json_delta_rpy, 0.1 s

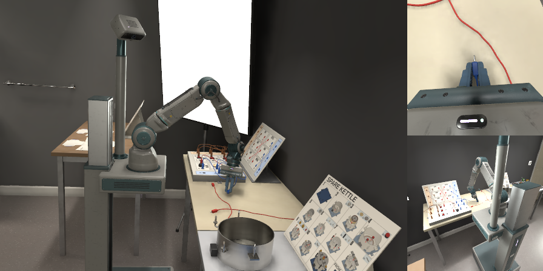R 491 -16 29, -16 -38 -91, -93 37 1, 11. Base. Camera 170 -1601 683, 11 97 -23, 99 -9 7

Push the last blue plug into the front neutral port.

{"arm": {"position": {"x": -2.5, "y": 5.2, "z": 17.7}, "rotation": {"roll": 1.8, "pitch": 0.0, "yaw": 0.8}, "grip": 0.00}}
